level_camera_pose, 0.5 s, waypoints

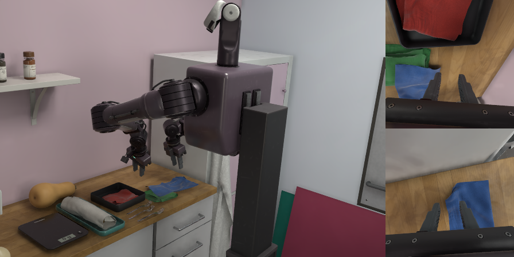R -30 739 1934, 19 95 25, 69 5 -72, 36. L -202 719 1774, -3 89 45, -76 -31 57, 32. Base. Camera 1708, 2 27 96, 100 -6 0
R492685733519595525569505428036 L450680693497589545424469557032 B500500500

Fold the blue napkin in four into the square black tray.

R495686731512597523543515411036 L445672682492590542425467557037
